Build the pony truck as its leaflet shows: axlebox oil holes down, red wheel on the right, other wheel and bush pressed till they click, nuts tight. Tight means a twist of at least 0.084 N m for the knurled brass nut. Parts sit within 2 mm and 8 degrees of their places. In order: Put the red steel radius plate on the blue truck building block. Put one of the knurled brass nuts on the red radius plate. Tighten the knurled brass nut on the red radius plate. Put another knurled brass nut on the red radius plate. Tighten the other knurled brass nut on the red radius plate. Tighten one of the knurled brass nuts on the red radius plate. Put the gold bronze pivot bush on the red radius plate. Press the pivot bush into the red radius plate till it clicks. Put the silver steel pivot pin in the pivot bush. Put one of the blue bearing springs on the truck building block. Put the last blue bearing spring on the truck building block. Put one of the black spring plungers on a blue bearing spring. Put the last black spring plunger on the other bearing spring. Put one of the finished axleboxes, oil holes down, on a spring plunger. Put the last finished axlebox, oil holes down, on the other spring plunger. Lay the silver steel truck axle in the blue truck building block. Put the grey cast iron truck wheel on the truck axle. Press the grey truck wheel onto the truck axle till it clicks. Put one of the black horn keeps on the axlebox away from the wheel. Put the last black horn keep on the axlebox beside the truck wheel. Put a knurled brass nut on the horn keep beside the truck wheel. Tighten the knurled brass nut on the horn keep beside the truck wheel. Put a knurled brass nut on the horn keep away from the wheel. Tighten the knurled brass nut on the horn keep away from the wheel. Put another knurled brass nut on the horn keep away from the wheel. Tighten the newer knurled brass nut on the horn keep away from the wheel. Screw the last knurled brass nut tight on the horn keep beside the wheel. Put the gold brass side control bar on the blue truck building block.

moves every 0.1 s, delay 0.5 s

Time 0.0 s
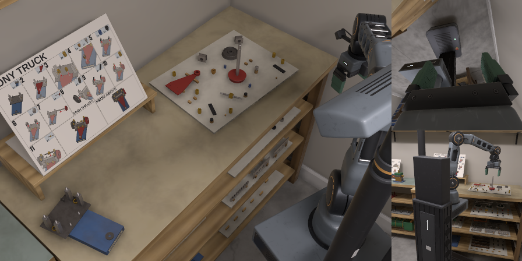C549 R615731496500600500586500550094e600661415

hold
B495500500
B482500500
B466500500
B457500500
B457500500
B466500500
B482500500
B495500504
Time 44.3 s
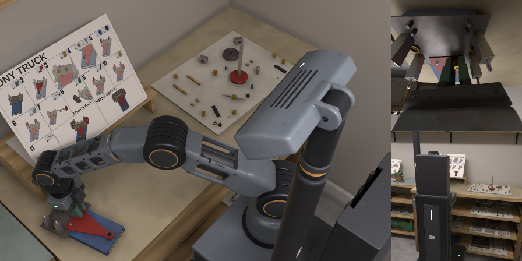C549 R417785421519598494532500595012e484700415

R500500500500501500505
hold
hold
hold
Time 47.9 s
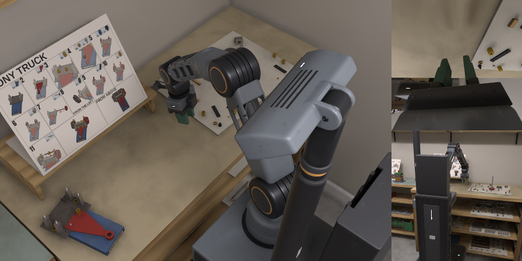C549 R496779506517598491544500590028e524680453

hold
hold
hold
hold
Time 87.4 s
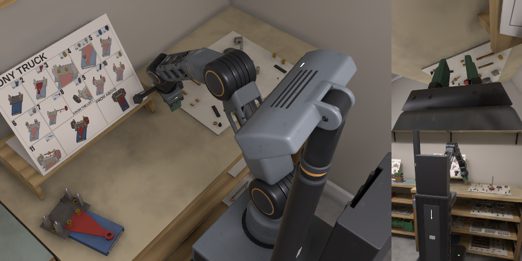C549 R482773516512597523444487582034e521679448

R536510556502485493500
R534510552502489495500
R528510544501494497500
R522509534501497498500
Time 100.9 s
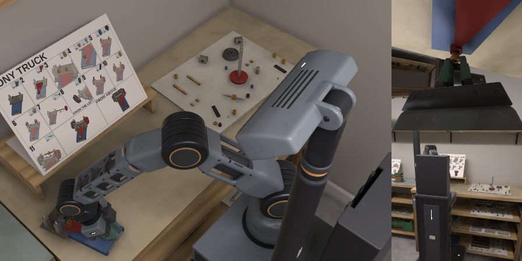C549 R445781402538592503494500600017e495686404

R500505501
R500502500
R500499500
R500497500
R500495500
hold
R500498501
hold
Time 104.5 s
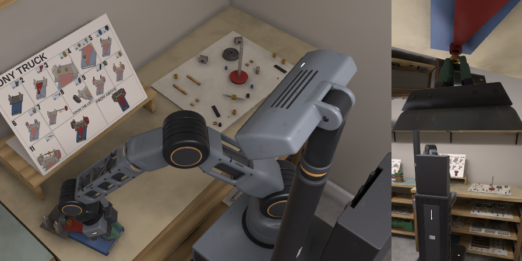C549 R445781402537593503494499600017e495685404

hold
R500508500
R500506500
R500504500
R500501500
R500499500
R500496500
R500495500
R500496500
hold
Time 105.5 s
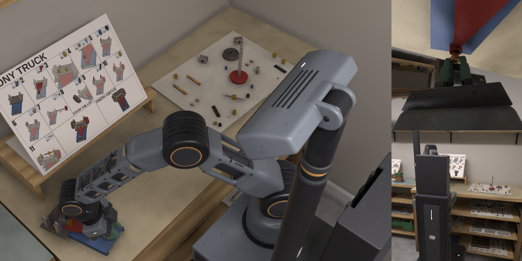C549 R445781402537593503494499600017e495685404

hold
hold
hold
hold
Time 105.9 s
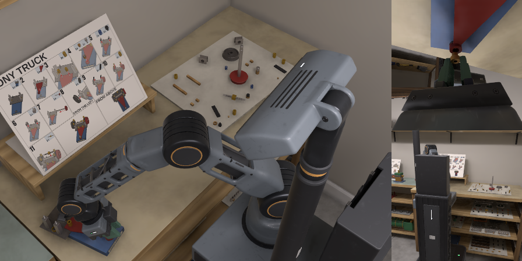C549 R445780402538593503494499600017e496685404

R500501500
R500503500500500501500
R500504500
R500505500499500501500
R500505500
R500505500
R500506500
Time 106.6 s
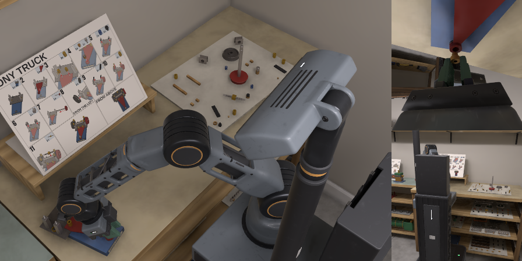C549 R445780402538593503494499600017e496685404

R500507500
R500508500
R500509500
hold
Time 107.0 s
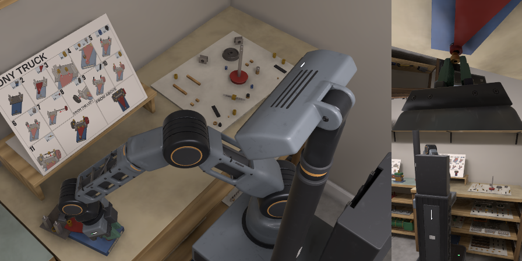C549 R445782402536593502494500600017e495685404

hold
R500508500
R499506500
R499505500
R499503500
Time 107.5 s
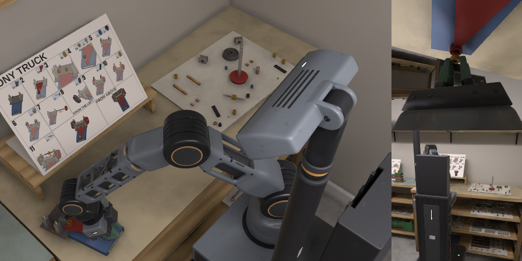C549 R445782402536593502494500600017e495685404

R500503500
R501503500
hold
R500503500
R500504500
R500506500
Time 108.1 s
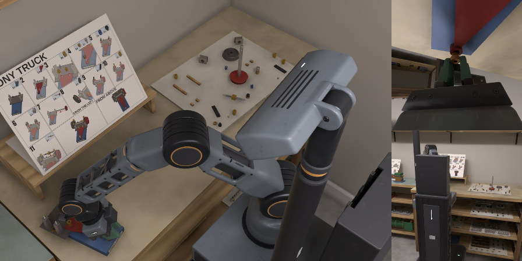C549 R445782402536593502494500600017e495685404

R501507500
R501509500
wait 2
R501508500
R501506500
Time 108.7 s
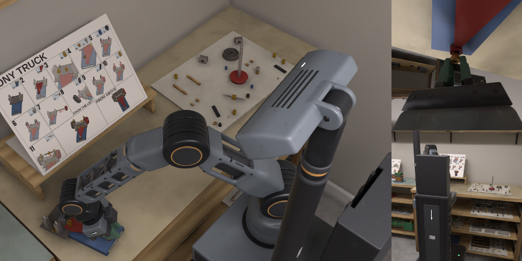C549 R445782402536593502494500600017e495685404

R501504500
R501501500
R501499500
R501496500
R500495500
R500496500
hold
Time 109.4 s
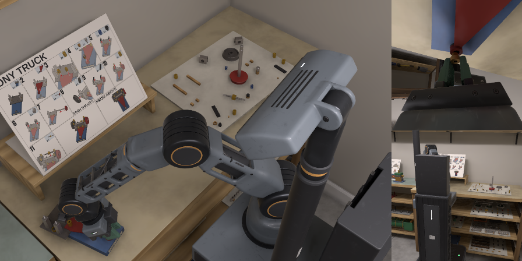C549 R445782402536593502494500600017e496685404

hold
hold
hold
hold
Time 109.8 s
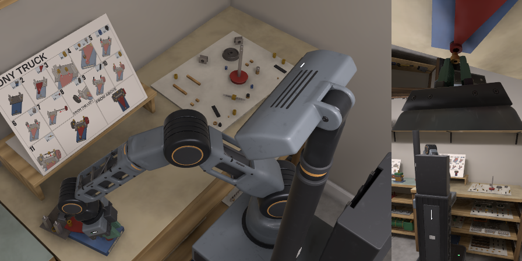C549 R445780402536593502494500600017e496684404

R499501500
R499503500500500501500
R499504500
R500505500500500501500
R500505500
R500505500
R500506500
R500507500
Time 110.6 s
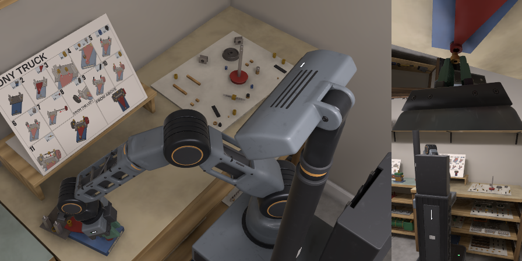C549 R445781402536593502494500600017e496684404

R500508500
R500509500
R500509500500500500500
hold
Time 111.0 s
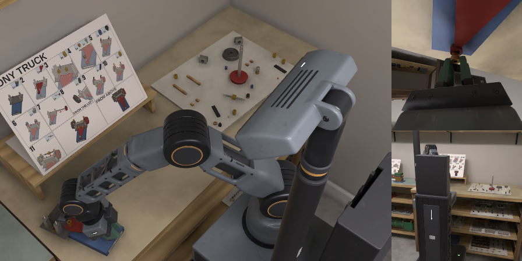C549 R445782402535594502494500600017e496685404

hold
R499508500
R499506500
R499505500
R499503500
R500503500
R501503500
hold
R500503501
R500504501
